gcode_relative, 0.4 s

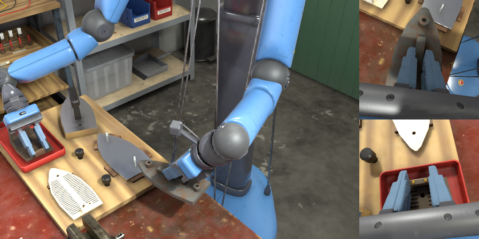R 578 -287 839, 20 68 -70, 96 -29 0, 31. L 514 133 915, -3 -68 -73, -100 3 1, 14. Base. Camera 1129 570 1623, -67 -45 -59, -55 84 -1

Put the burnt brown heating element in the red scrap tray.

T1 G91 G1 X-0.5 Y-0.3 Z-12.0 A-0.3 B-0.2 C0.0 S45.9
T2 G91 G1 X0.0 Y0.0 Z0.0 A0.0 B0.0 C0.0 S0.3
